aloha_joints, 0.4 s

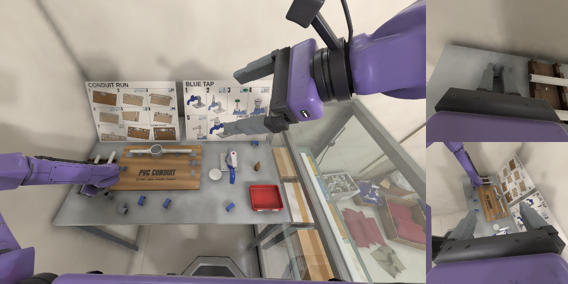R joints 143 61 83 128 111 59 -32, 371 -37 495, 37 73 -58, 91 -17 37, 94. L joints 111 53 15 101 29 88 128, 408 557 9, -1 79 -61, 100 2 0, 20. Torso joints 828. Base. Camera 127 2 677, 64 2 -77, 2 -100 0
[1.937, 0.917, 0.262, 1.760, 0.510, 1.538, 2.243, 0.21, 2.499, 1.059, 1.445, 2.232, 1.935, 1.026, -0.563, 1.00, 0.828, 0.000, 0.000, 0.000]

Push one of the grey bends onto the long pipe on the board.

[2.179, 0.934, 0.127, 1.977, 0.378, 1.550, 2.177, 0.11, 2.499, 1.060, 1.445, 2.232, 1.936, 1.026, -0.564, 1.00, 0.828, 0.000, 0.000, 0.000]
